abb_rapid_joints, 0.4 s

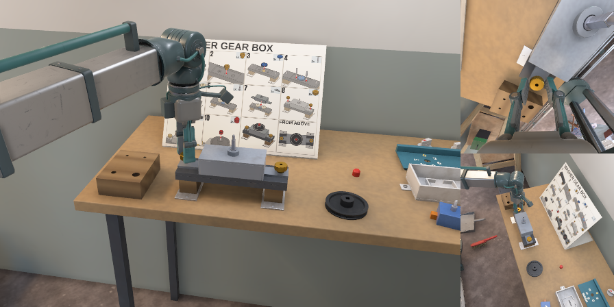R joints 23 94 129 128 0 -94 -146, 705 -284 92, 0 0 -100, -84 -54 0, 32. Torso joints 582. Camera -53 -495 507, 87 13 -47, 16 -99 2
MoveAbsJ [23.5,93.8,128.5,127.7,0.0,-94.0,-145.8], vmax, fine, tool0;
g_MoveTo 32.2;
Set_torso [581.5];

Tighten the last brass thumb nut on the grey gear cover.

MoveAbsJ [23.4,93.8,128.5,127.7,-0.1,-94.0,-166.1], vmax, fine, tool0;
